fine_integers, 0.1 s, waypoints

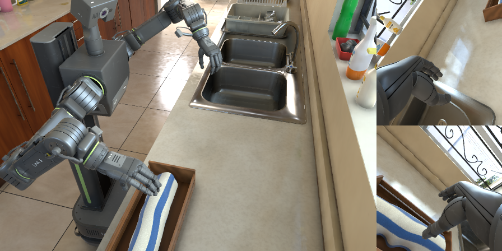R 386 -565 174, 32 -2 -95, 94 -6 32, 78, tips 12 -6 104, 17 85 106, 3 85 105, -11 85 102, -24 85 88. L 487 10 194, 0 0 -100, -77 64 0, 41, tips 12 -12 104, 17 -66 105, 4 -66 105, -10 -66 102, -23 -68 92. Base. Camera 568 -995 723, -12 77 -63, 99 15 0
38625,-56463,17389,21078,19698,3272,7811,1243,-599,10446,1749,8479,10566,314,8464,10546,-1077,8500,10215,-2355,8466,8755,48732,1026,19363,-13371,28417,-3,4076,1227,-1241,10440,1728,-6593,10543,371,-6560,10516,-1032,-6603,10202,-2332,-6767,9166,0,0,0

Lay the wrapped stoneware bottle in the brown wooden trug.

done
